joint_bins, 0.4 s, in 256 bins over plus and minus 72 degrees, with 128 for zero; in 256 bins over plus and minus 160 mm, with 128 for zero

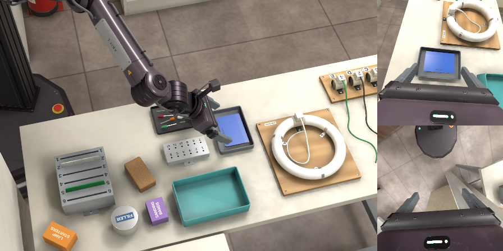R joints 165 6 -124 104 -42 67 -166, 375 18 263, 0 0 -100, 0 100 0, 110. L joints -42 125 -16 58 -54 14 15, 334 837 61, -20 60 -77, 94 34 2, 110. Torso joints 597. Base. Camera 1220 800 1395, -54 -3 -84, -9 100 2

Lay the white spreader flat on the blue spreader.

128 128 128 128 128 128 128 255 170 129 121 150 118 120 150 254 128 128 128 128
